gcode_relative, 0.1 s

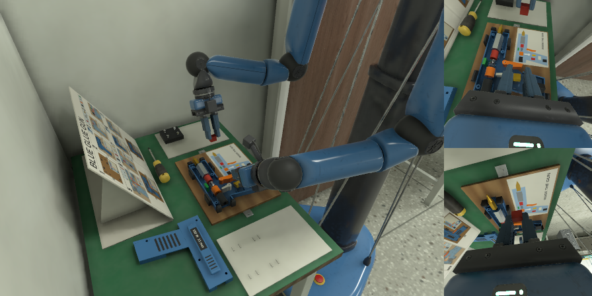R 415 -174 889, -4 40 -92, -99 -10 -1, 21. L 395 0 862, 10 -78 -62, -99 -9 -5, 24. Base. Camera 660 542 1432, -28 -73 -62, -93 37 -1

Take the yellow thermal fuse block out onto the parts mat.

T1 G91 G1 X0.0 Y0.0 Z0.0 A0.0 B0.0 C0.0 S10.9
T2 G91 G1 X-0.6 Y-0.7 Z-7.0 A-0.1 B0.4 C0.7 S24.0
